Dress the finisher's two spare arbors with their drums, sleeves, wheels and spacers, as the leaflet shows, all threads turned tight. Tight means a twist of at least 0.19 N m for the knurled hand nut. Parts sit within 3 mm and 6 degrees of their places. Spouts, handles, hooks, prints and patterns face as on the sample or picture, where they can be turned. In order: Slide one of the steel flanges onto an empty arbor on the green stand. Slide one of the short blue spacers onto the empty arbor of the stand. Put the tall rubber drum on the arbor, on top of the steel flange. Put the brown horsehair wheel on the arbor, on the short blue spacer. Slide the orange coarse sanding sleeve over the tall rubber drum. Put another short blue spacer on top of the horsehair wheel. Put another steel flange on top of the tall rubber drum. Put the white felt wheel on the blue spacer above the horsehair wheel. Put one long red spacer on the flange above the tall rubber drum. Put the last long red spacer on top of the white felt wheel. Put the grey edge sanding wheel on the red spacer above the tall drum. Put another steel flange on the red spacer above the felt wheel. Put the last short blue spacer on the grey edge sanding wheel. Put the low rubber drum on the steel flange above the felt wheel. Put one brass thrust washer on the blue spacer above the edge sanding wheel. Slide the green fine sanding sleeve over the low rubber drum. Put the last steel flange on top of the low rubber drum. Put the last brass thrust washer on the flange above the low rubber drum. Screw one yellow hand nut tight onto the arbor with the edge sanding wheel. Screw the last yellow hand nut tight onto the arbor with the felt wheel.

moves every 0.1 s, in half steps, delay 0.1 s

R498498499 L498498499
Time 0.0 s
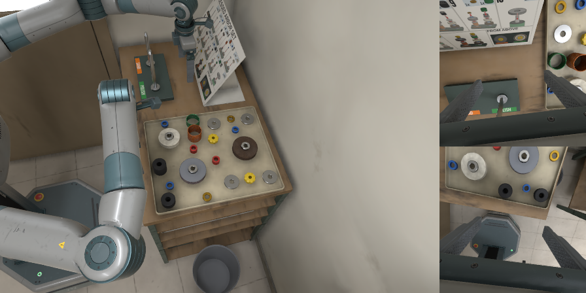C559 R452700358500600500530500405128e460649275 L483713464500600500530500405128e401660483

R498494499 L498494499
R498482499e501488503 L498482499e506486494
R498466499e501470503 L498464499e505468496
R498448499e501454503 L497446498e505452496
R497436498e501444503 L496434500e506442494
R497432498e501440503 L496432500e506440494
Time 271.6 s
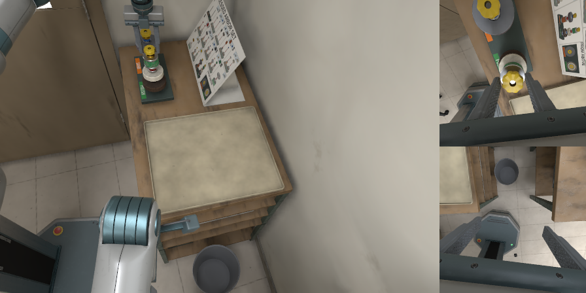C559 R477672277500600500508500400128e467621195 L449698469500600500598500519051e364641467

L498498497500368500500
L496496498500374500500
L496496498500410500500
hold
hold
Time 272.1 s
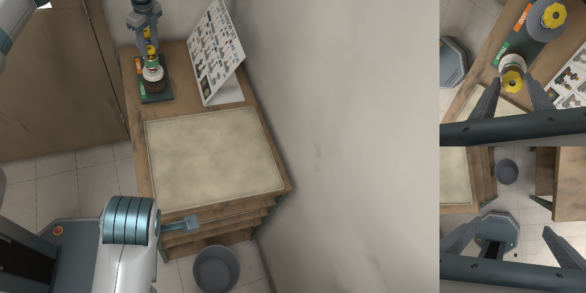C559 R477672278500600500508500400128e467621195 L449698469500600500551500586051e364641467

hold
hold
L498498497
L498498497502502499480
L498498497502510499500
L497498500500534500500
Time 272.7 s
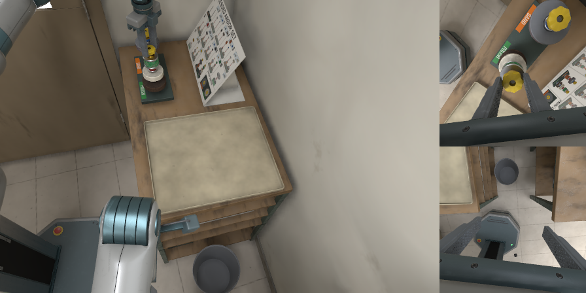C559 R477672277500600500508500400128e467621195 L449698468500600500548500588042e364641467

L497498500500574500500
L497498500500606500500
L497498500500624500500
L497498500500630500500
L497498500500632500500
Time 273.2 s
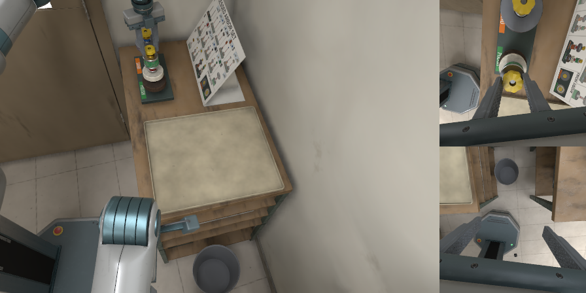C559 R477672277500600500508500400128e467621195 L449698468500600500590500544042e364641467

L497498500500634500500
L497498500500634500500
L496498498500634500500
L496498498500632500500
L496498498500632500500
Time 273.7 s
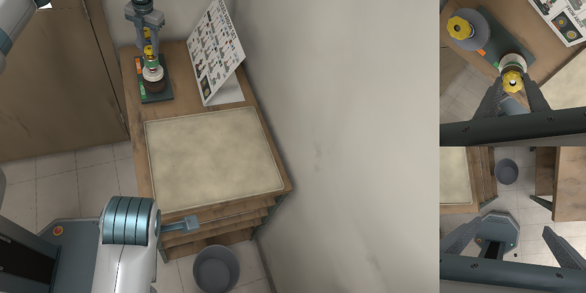C559 R477672277500600500508500400128e467621195 L449698468500600500587500451042e364641467

L496498498500632500500
L496498498500634500500
L497498500500634500500
L497498500500634500500
L497498500500632500500
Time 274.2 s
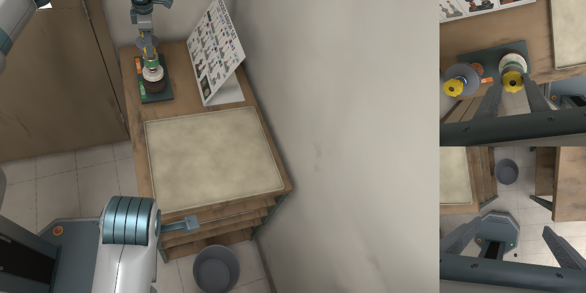C559 R477672277500600500508500400128e467621195 L449698468500600500510500400042e364641467

L497498500500632500500
L497498500500634500500
L497498500500634500500
L497498500500634500500
L497498500500632500500
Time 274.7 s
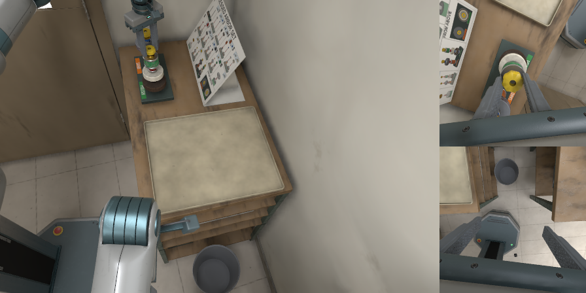C559 R477672277500600500508500400128e467621195 L449698468500600500424500435042e364641467

L497498500500632500500
L497498500500632500500
L497498500500634500500
L497498500500634500500
L497498500500634500500
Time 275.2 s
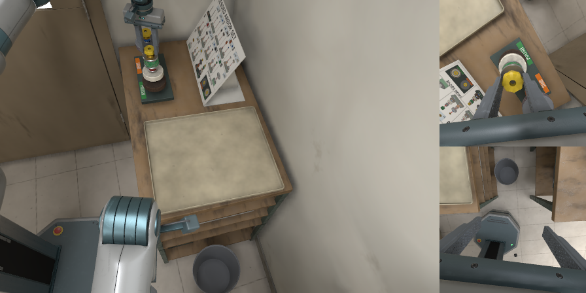C559 R477672277500600500508500400128e467621195 L449698468500600500403500525042e364641467

L497498500500632500500
L497498500500632500500
L497498500500610500500
L497498500500570500500
hold
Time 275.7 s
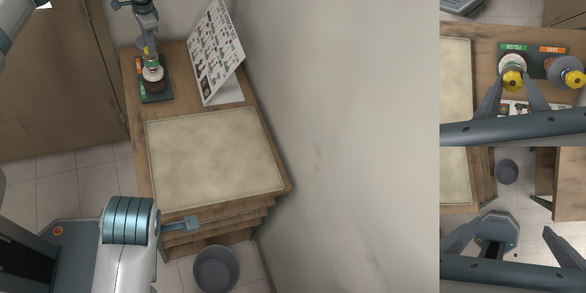C559 R477672277500600500508500400128e467621195 L449698468500600500459500591042e364640467

hold
hold
hold
L497498500500492500510
L497498500500480500509
L497498500500444500500
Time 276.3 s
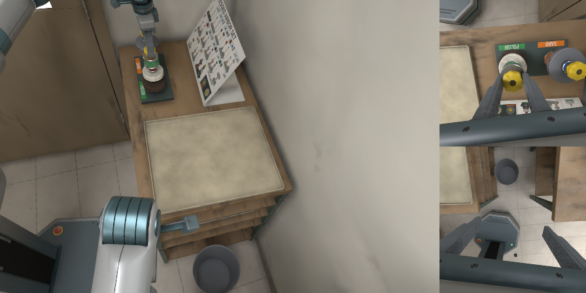C559 R477672277500600500508500400128e467621195 L449698468500600500466500594043e364640467

L498496497500408500500
L496496495500382500500
L496496495500372500500
L496498498501370502500
L496498498501368502500
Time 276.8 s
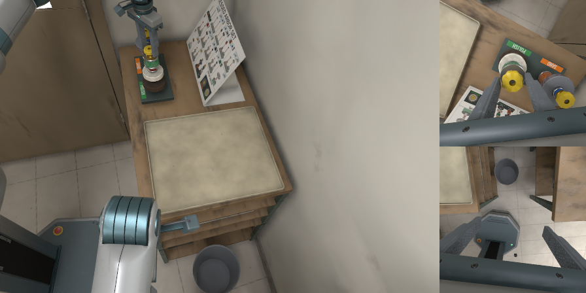C559 R477672277500600500508500400128e467621195 L449698468500600500418500557051e364640467

L498498497500368500500
L498498497502366499500
L496498498502366499500
L496496498500366500500
L496496498500368500500
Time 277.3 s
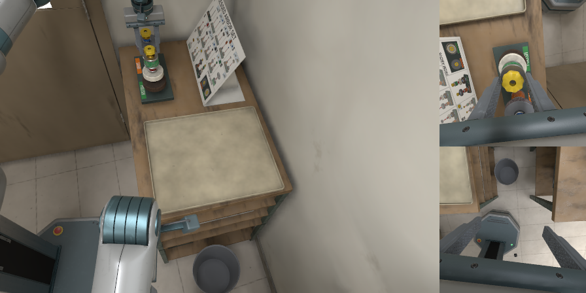C559 R477672278500600500508500400128e467621195 L449699468500600500406500465051e364641467

L498498497500368500500
L499498498500368500500
L498498497500366500500
L496498498500366500500
L496498498500368500500
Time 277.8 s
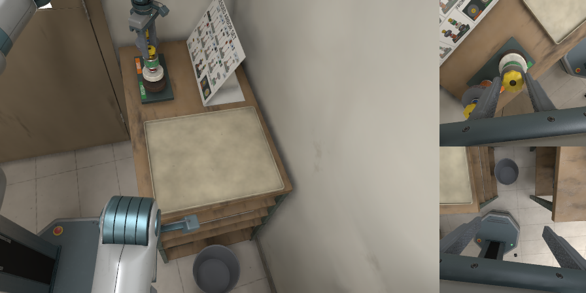C559 R478672278500600500508500400128e467621195 L449698469500600500475500403051e364641467

L496496498500368500500
L498496497500368500500
L498496497500366500500
L498498497500366500500
L499498498500368500500
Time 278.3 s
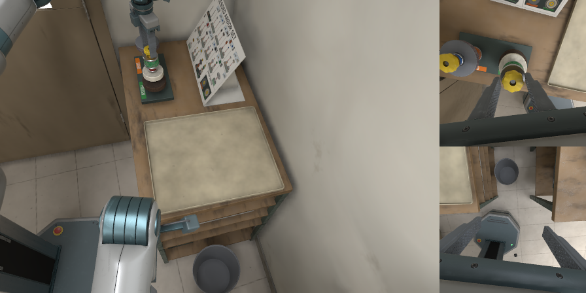C559 R477672277500600500508500400128e467621195 L449698468500600500565500424051e364641467

L498498497500368500500
L496498498500368500500
L496498498500366500500
L496496498502366499500
L498496497502368499500
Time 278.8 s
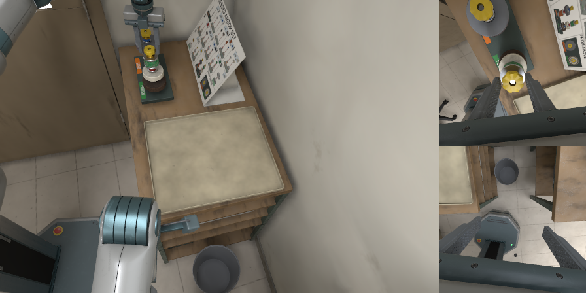C559 R477672278500600500508500400128e467621195 L449698468500600499600500510051e364641467

L498498497500368500500
L499498498500374500500
L497498500500410500500
L497498500500450500500
L496498498
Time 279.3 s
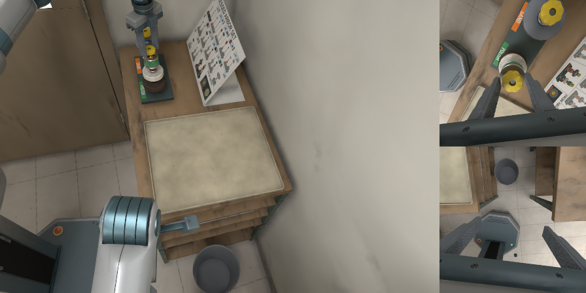C559 R477672277500600500508500400128e467621195 L449698468500600500554500584051e364642467

hold
hold
hold
L498498497502508499480
L498498497502520499500
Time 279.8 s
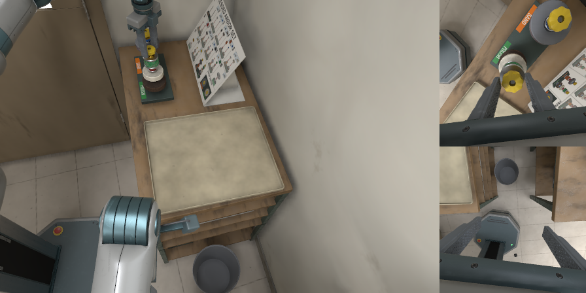C559 R477672277500600500508500400128e467621195 L449698469500600500547500588051e364641467

L496496498502556499500
L496498498500592500500
L496498498500618500500
L496498498500628500500
L496498498500632500500
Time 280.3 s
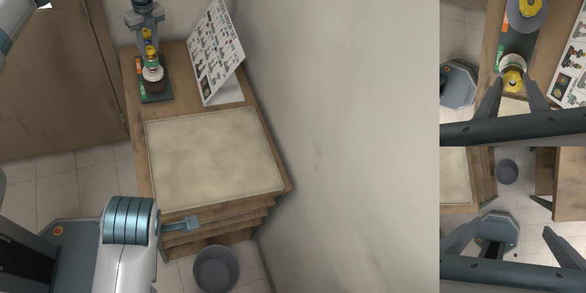C559 R478672277500600500508500400128e467621195 L449699468500600500586500552041e364641467

L496498498500632500500
L496498498500632500500
L496498498500632500500
L496498498500634500500
L496498498500634500500
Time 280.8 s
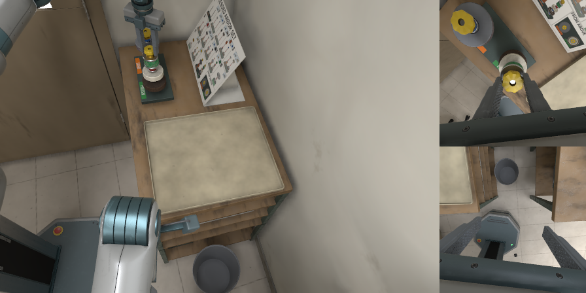C559 R478672277500600500508500400128e467621195 L449699468500600500592500460041e364641467

L496498498500634500500
L496498498500632500500
L496498498500632500500
L496498498500632500500
L496498498500634500500
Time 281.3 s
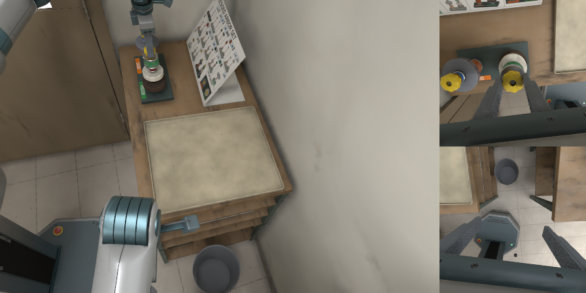C559 R477672277500600500508500400128e467621195 L449699468500600500520500402041e364641467

L496498498500634500500
L496498498500634500500
L496498498500634500500
L496498498500632500500
L496498498500632500500
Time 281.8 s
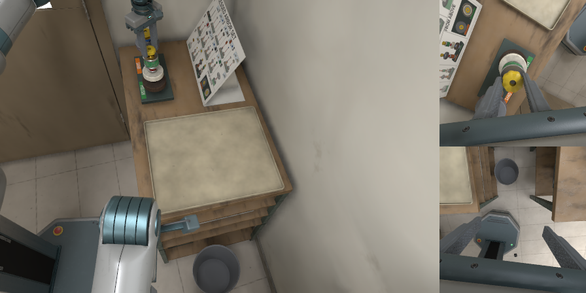C559 R477672277500600500508500400128e467621195 L449699468500600500430500428041e364641467

L496498498500632500500
L496498498500634500500
L496498498500634500500
L496496498500634500500
L496496498500634500500
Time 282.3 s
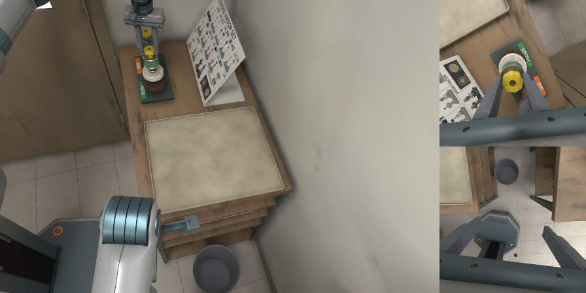C559 R477672277500600500508500400128e467621195 L449699468500600500401500516041e364640467

L496496498500632500500
L496496498500632500500
L496496498500626500500
L496496498500590500500
L496496498500550500500
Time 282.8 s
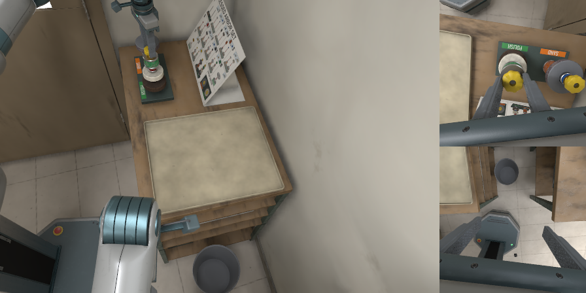C559 R478672278500600500508500400128e467621195 L449699468500600500454500589041e364640467

hold
hold
hold
hold
L496496498502494499510
L496496498502480499500
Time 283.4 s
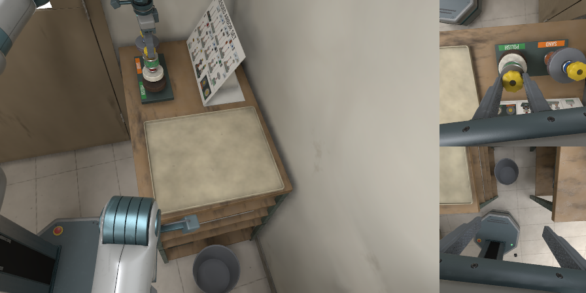C559 R478672277500600500508500400128e467621195 L449699468500600500467500594041e364640467

L496496498500446500500
L498498497500410500500
L499500498500382500500
L499498498500372500500
L496498498500368500500
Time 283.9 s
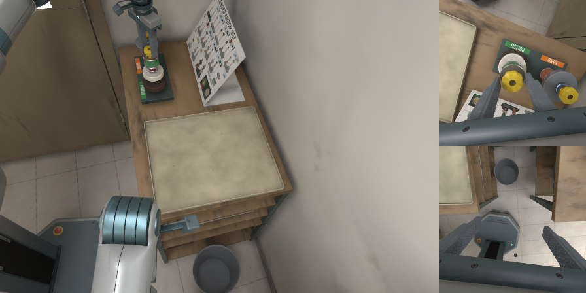C559 R477672278500600500508500400128e467621195 L449699469500600500424500565051e364640467

L496496498500368500500
L496498498500366500500
L498498497500366500500
L498498497500366500500
L498498497500368500500
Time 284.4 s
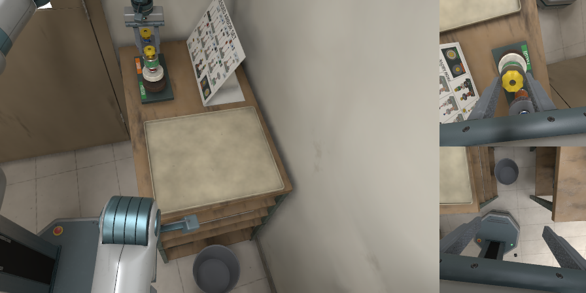C559 R477672277500600500508500400128e467621195 L449699469500600500403500475051e364641467

L496498498500368500500
L496498498500368500500
L496496498500366500500
L498496497500366500500
L498498497500366500500
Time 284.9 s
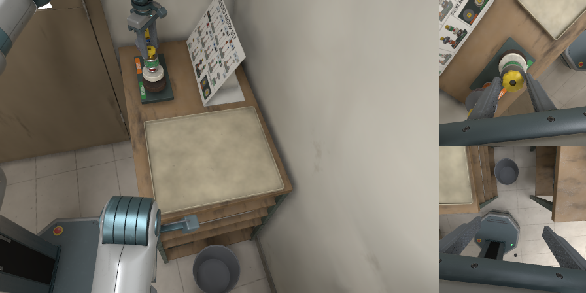C559 R477672277500600500508500400128e467621195 L449699469500600500466500406051e364641467

L498498497500368500500
L496498498500368500500
L496498498500368500500
L496498498500366500500
L498498497500366500500
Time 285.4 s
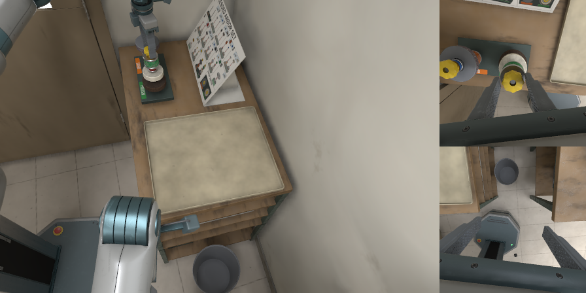C559 R477672277500600500508500400128e467621195 L449699468500600500557500418051e364641467

L498496497500366500500
L498496497500368500500
L497496500500368500500
L497498500500366500500
L496498498500366500500
